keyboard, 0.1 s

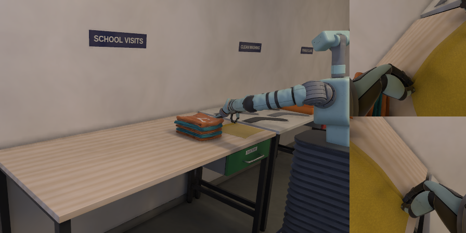R 457 525 2067, -1 100 0, -74 -1 67, 0, tips 13 35 102, 17 48 104, 4 49 104. L 305 525 1891, -1 100 1, 74 1 -67, 0, tips 14 -35 103, 18 -46 104, 3 -45 103. Base. Camera 1336, 1 24 97, 100 -5 0

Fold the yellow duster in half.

R> d1 r3 x1 L> r3 i1
